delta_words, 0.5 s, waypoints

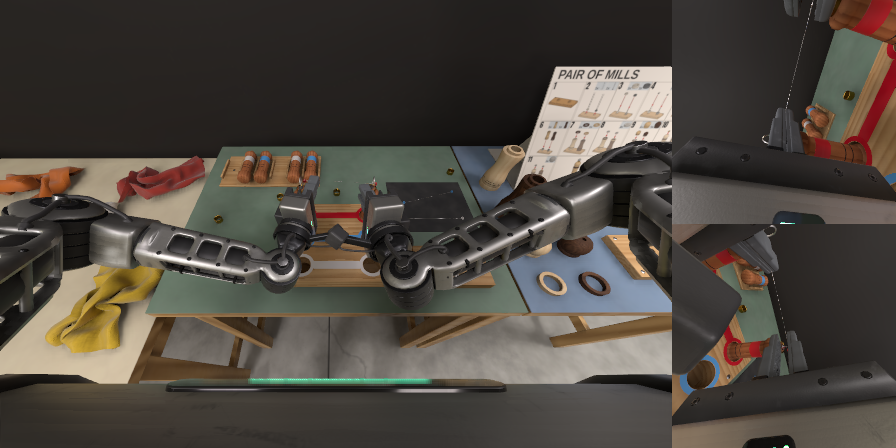R 58 334 309, -18 24 96, 0 -97 24, 11. L -48 344 351, 20 0 98, 2 100 -1, 0. Base. Head 0 55. Camera 487, 0 82 57, 100 0 0

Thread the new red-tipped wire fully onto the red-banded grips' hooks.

R near 1 tipaway 0 L left 1 up 2 near 5 tipnear 3 tipleft 1 B500500500
